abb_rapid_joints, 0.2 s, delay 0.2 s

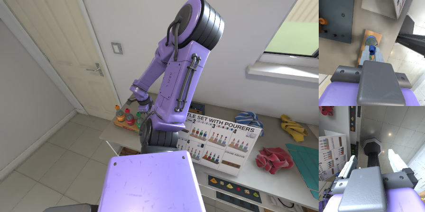R joints 143 19 59 83 103 110 -166, 483 -76 432, 0 0 -100, 0 -100 0, 94. L joints 158 18 -104 141 67 -57 -153, 39 490 191, 19 -6 -98, -33 -94 -1, 18. Torso joints 825. Base. Head 85 46. Camera 57 77 703, 6 70 -71, 100 -9 0
T_ROB_R: MoveAbsJ [142.5,19.1,59.5,82.8,103.3,110.3,-165.6], vmax, fine, tool0;
T_ROB_R: g_MoveTo 94.0;
T_ROB_L: MoveAbsJ [157.5,18.3,-103.9,140.7,66.6,-56.5,-153.3], vmax, fine, tool0;
T_ROB_L: g_MoveTo 17.8;
Set_torso [824.9];
Set_base [0.0,0.0,0.0];
Set_head [84.9,45.8];

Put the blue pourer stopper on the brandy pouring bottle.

T_ROB_R: MoveAbsJ [142.6,19.2,59.5,82.8,103.3,110.3,-165.7], vmax, fine, tool0;
T_ROB_L: MoveAbsJ [157.1,17.1,-104.4,140.9,65.6,-57.9,-151.7], vmax, fine, tool0;
T_ROB_L: g_MoveTo 0.0;
Set_base [0.1,0.0,0.0];
Set_head [84.8,45.7];
